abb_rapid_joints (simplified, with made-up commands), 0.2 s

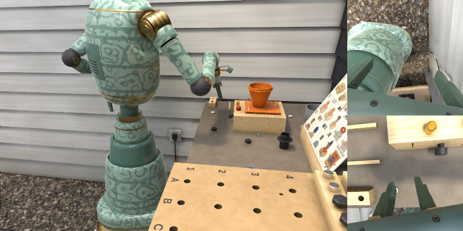R joints 27 30 -40 109 67 -126 -58, 435 -215 839, 22 -13 -97, -58 -81 -2, 34. L joints -57 -10 16 129 39 -78 113, 45 266 728, 6 -10 -99, 91 40 1, 110. Torso joints 364. Base. Camera -599 -1395 1395, 49 78 -39, 84 -54 -4
T_ROB_R: MoveAbsJ [27.2,29.6,-40.2,109.4,67.2,-125.8,-57.5], v10, fine, tool0;
T_ROB_R: g_MoveTo 33.8;
T_ROB_L: MoveAbsJ [-56.6,-9.8,15.6,128.8,39.3,-77.5,112.8], v10, fine, tool0;
T_ROB_L: g_MoveTo 110.0;
Set_torso [363.5];
Set_base [0.0,0.0,0.0];

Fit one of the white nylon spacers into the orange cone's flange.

T_ROB_R: MoveAbsJ [26.2,27.7,-49.5,106.1,52.1,-110.5,-71.9], v300, fine, tool0;
T_ROB_R: g_MoveTo 37.8;
Set_base [0.0,0.1,0.0];
